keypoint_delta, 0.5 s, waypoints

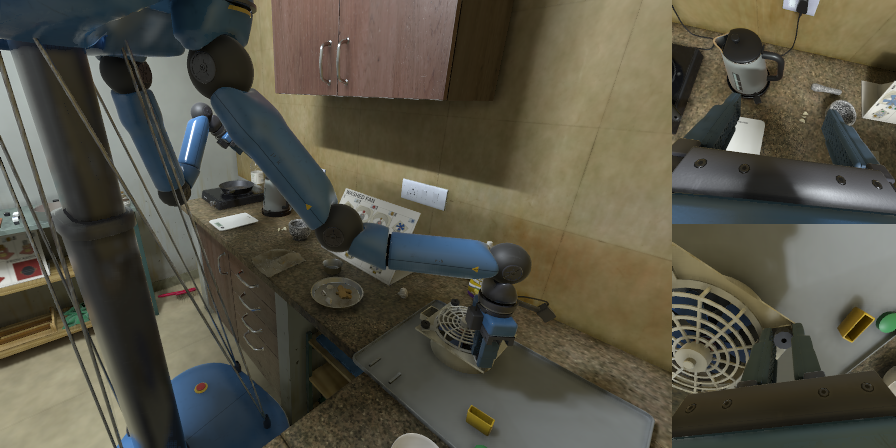R 321 502 501, 0 100 0, -6 0 -100, 21. L -370 239 1317, 53 71 47, 67 0 -75, 94. Base. Camera 1326, 1 39 92, 100 -3 0

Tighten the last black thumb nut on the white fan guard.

R500492500502501515499501485 L500500500 B500500500
